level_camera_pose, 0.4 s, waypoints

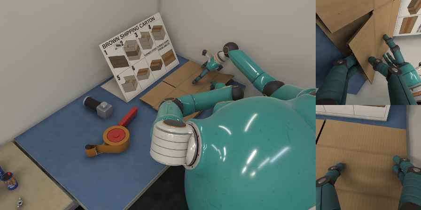R 221 937 1224, -50 82 28, 48 -1 88, 116, tips 0 -67 145, 12 65 147, -12 66 146. L 266 930 1080, -21 59 78, -30 -80 52, 3, tips 0 8 146, 12 -11 147, -12 -12 147. Base. Camera 1786, 0 69 73, 100 0 0
R555734556450582528548499588116t500500500i500500500m500500500 L566733520479559578470420552003t500500500i500500500m500500500 B500500500

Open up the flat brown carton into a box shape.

R555737556452582530549498587101t500507502i500501500m500492503 L566733520479559578470420553001t500475484i500524488m500523489 B500499500
